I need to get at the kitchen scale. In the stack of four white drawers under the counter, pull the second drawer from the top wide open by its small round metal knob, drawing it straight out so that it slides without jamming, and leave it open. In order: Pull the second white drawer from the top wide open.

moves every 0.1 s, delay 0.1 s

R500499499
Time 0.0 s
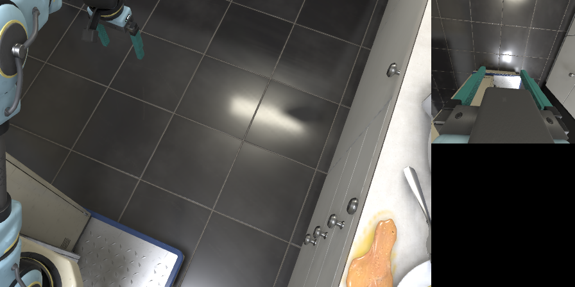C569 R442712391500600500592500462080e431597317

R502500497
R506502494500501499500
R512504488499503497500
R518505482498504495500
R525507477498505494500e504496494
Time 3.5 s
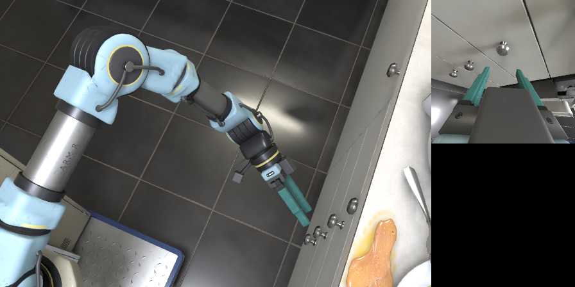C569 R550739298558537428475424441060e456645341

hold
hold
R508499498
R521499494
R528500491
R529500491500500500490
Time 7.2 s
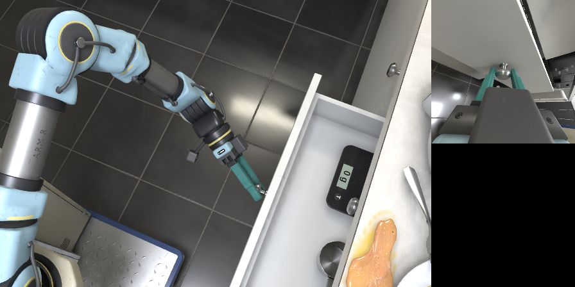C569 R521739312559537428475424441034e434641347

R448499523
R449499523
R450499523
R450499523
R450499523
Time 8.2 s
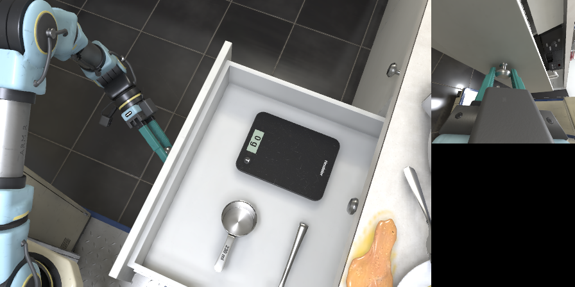C569 R468739333558537427474423441034e423632346

R482499510
R487499508
R493499505
hold
R498499503
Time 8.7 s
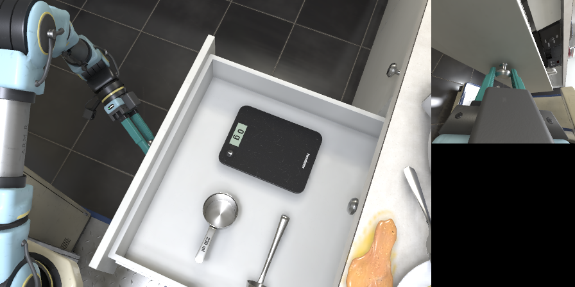C569 R460739337558537427474423441034e422633346

hold
R498499503500499500514
hold
hold
hold
R500499499500500501532
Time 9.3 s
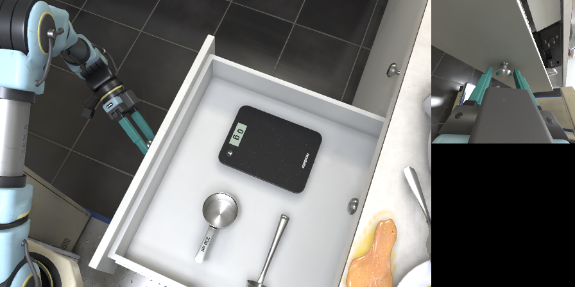C569 R459739338559537428475423441048e422633347

R496499501
R490498504
R480495508
R471491512
R467486514
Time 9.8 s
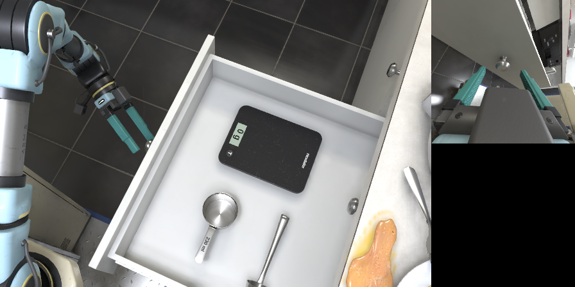C569 R453737340559537428476423441080e422633346

R468481513
R474481510
R482485506
R491491504
R497496501
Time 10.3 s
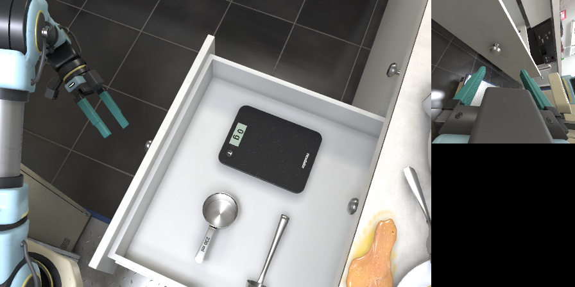C569 R439729346559537428476423441080e420630345

hold
hold
Re507502500
hold
hold
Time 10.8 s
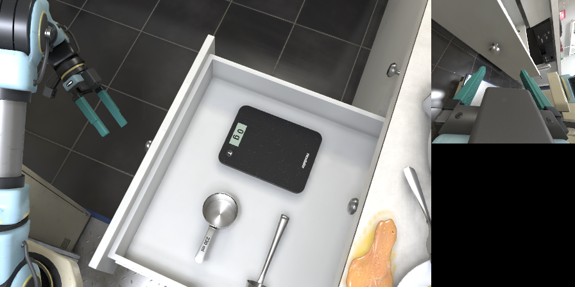C569 R439729346558537428476423441080e421631345

R500499500
hold
hold
hold
hold
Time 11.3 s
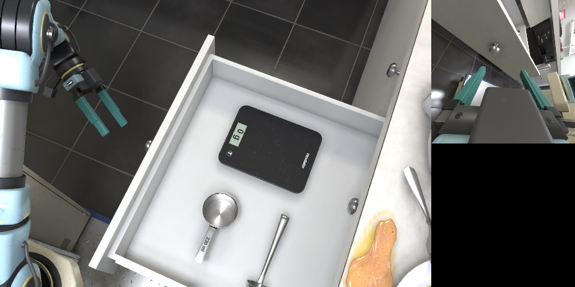C569 R439729346558537428475423441080e422631345

hold
hold
hold
hold
hold
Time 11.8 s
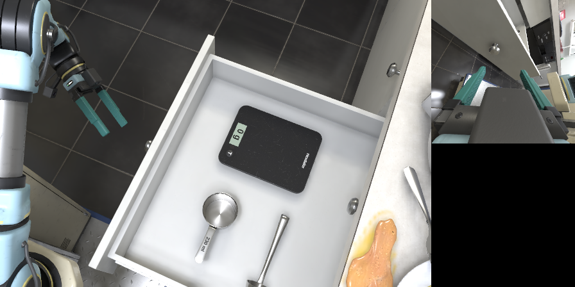C569 R439729346558537428475423441080e422631345

done
